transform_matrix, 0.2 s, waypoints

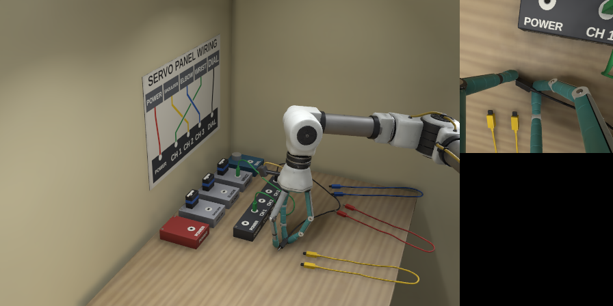R 534 -401 774, 7 11 -99, -52 -85 -13, 19, tips 0 -38 200, 1 0 201, -7 4 200. Base. Camera 434 725 1587, 19 -87 -46, -98 -22 1
matrix: 0.852 -0.520 0.065 0.534 -0.524 -0.845 0.107 -0.401 -0.001 -0.125 -0.992 0.774; gripper: 0.019; thumb: 0.000 -0.038 0.200; index: 0.001 0.000 0.201; middle: -0.007 0.004 0.200
base: 0.000 0.000 0.000

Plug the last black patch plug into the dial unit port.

matrix: 0.852 -0.495 0.170 0.534 -0.524 -0.804 0.281 -0.400 -0.003 -0.328 -0.945 0.778; gripper: 0.017; thumb: 0.000 -0.038 0.199; index: 0.000 0.000 0.201; middle: -0.005 0.003 0.200
